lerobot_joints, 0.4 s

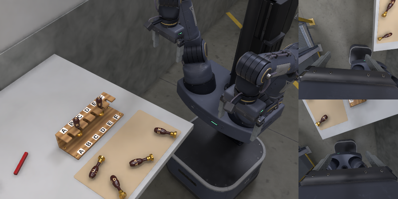R joints -35 17 9 62 -19 114 38, 369 -83 1083, 0 0 -100, 0 -100 0, 110. L joints -8 19 0 47 -22 115 -2, 453 305 1070, 0 0 -100, 0 -100 0, 110. Torso joints 305. Base. Camera 1102 619 1860, -47 -52 -71, -74 67 1
{"right_j1.pos": -35.0, "right_j2.pos": 17.3, "right_j3.pos": 8.6, "right_j4.pos": 61.9, "right_j5.pos": -18.6, "right_j6.pos": 114.2, "right_j7.pos": 37.8, "right_grip.pos": 100, "left_j1.pos": -7.7, "left_j2.pos": 19.0, "left_j3.pos": 0.0, "left_j4.pos": 47.0, "left_j5.pos": -22.0, "left_j6.pos": 115.1, "left_j7.pos": -1.6, "left_grip.pos": 100, "t1.pos": 305.3, "forward.pos": 0.0, "left.pos": 0.0, "turn_left.pos": 0.0}

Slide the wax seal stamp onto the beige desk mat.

{"right_j1.pos": -35.3, "right_j2.pos": 16.8, "right_j3.pos": 8.7, "right_j4.pos": 62.2, "right_j5.pos": -18.6, "right_j6.pos": 114.2, "right_j7.pos": 38.1, "right_grip.pos": 100, "left_j1.pos": -7.8, "left_j2.pos": 18.4, "left_j3.pos": 0.1, "left_j4.pos": 47.5, "left_j5.pos": -22.0, "left_j6.pos": 115.1, "left_j7.pos": -1.4, "left_grip.pos": 100, "t1.pos": 305.3, "forward.pos": 82.9, "left.pos": 6.5, "turn_left.pos": 9.2}
